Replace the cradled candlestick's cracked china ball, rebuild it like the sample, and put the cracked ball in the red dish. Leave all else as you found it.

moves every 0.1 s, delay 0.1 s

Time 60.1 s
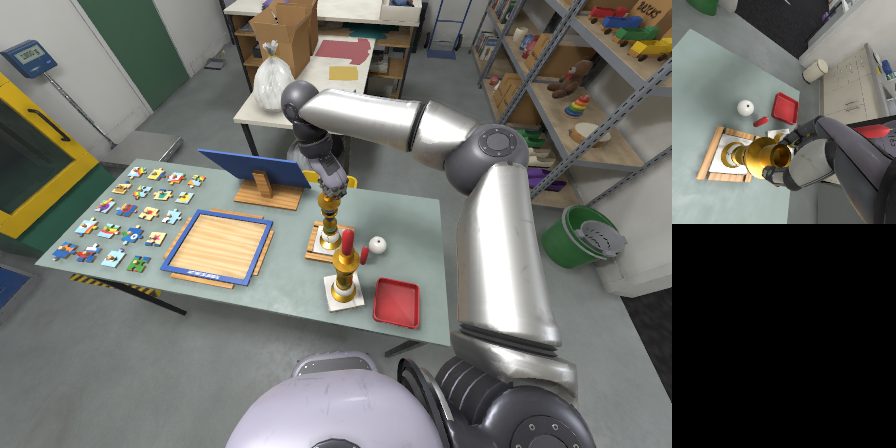C557 R494605340482596521561527426019t512518605i514561605m506538552r492537546e545553305 E495557

R497499498500570500500t500496500i500504500
R496500498500573500500
R496499499500575500500t500496500i500501500m500499503r500499503
R496499500500575500500t500498500i499501500m500499505r500498505e522498495
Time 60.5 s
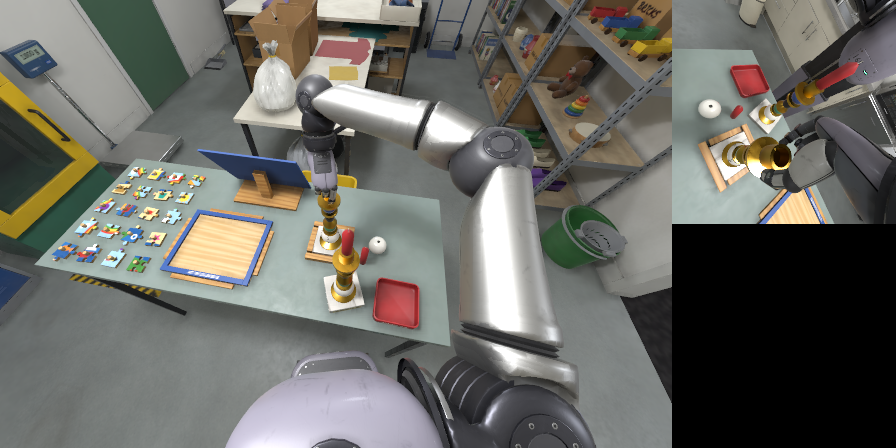C557 R494605340503596528492528404024t512514605i513564605m506538553r492536547e549553305 E495557

R496499500500576500500m500500506r500498506e526497493
R497499501500576501500m500500505r500498505
R498499501500575501500m500500505r500499504
R498498501499573501500i500501500m500499504
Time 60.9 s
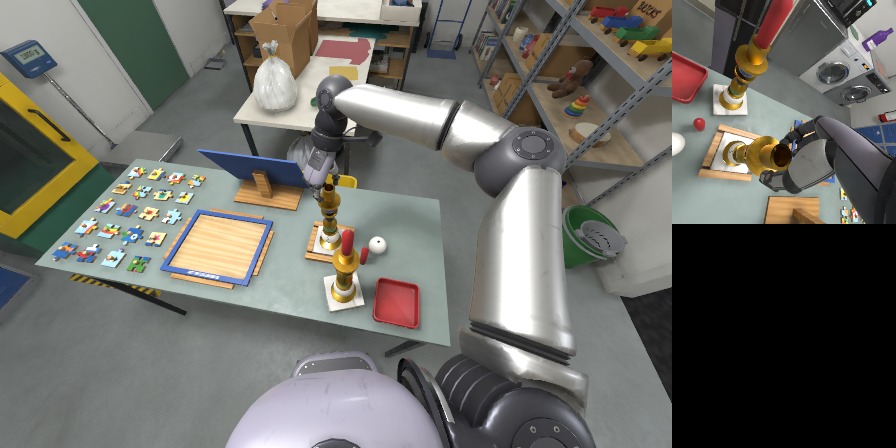C557 R493605340523596518424529442025t512513605i513565605m506537560r492534553e557551302 E495557

R498498501499568501500r500500502
R498498501500555501500e514484488
R498499501500540501500
R499500500500524501500
